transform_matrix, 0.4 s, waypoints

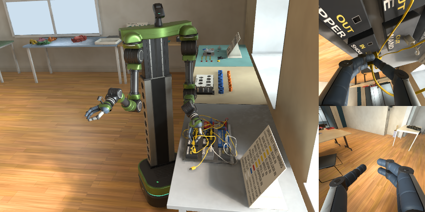R 464 -632 348, 16 -93 -34, -98 -20 8, 25, tips 0 -21 146, 12 20 147, -12 20 147. L 606 9 93, 47 -32 -82, 78 58 22, 2, tips 0 10 145, 12 -2 143, -12 -15 147. Base. Camera 2090 -711 1147, -86 28 -43, 34 94 -6
right matrix: 0.143 -0.977 0.156 0.464 -0.323 -0.195 -0.926 -0.632 0.936 0.082 -0.343 0.348; gripper: 0.025; thumb: 0.000 -0.021 0.146; index: 0.012 0.020 0.147; middle: -0.012 0.020 0.147
left matrix: -0.408 0.782 0.471 0.606 0.746 0.583 -0.322 0.009 -0.526 0.220 -0.821 0.093; gripper: 0.002; thumb: 0.000 0.010 0.145; index: 0.012 -0.002 0.143; middle: -0.012 -0.015 0.147
base: 0.000 0.000 0.000

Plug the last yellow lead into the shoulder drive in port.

right matrix: 0.142 -0.977 0.156 0.464 -0.322 -0.195 -0.926 -0.632 0.936 0.081 -0.343 0.348
left matrix: -0.406 0.783 0.470 0.605 0.747 0.581 -0.323 0.009 -0.527 0.220 -0.821 0.085; gripper: 0.000; thumb: 0.000 0.000 0.140; middle: -0.012 0.000 0.140
